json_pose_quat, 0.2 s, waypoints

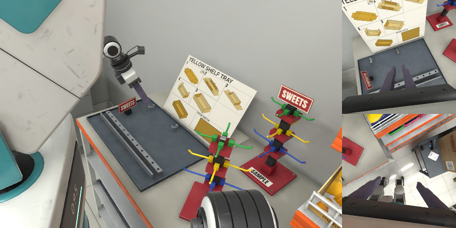R 334 -134 276, 0 0 -100, -17 -98 0, 128. L 305 623 206, 44 11 -89, 26 -97 1, 24. Base. Camera 239 -263 763, 16 80 -58, 99 -17 4
{"right": {"position": [0.334, -0.134, 0.276], "rotation": [0.001, -0.996, 0.088, 0.000], "gripper": 0.128}, "left": {"position": [0.305, 0.623, 0.206], "rotation": [0.027, -0.964, -0.127, -0.231], "gripper": 0.024}, "base": [0.000, 0.000, 0.000]}

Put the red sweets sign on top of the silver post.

{"right": {"position": [0.335, -0.133, 0.276], "rotation": [0.000, -0.996, 0.085, 0.001]}, "left": {"position": [0.263, 0.731, 0.156], "rotation": [0.063, -0.937, -0.248, -0.239]}}
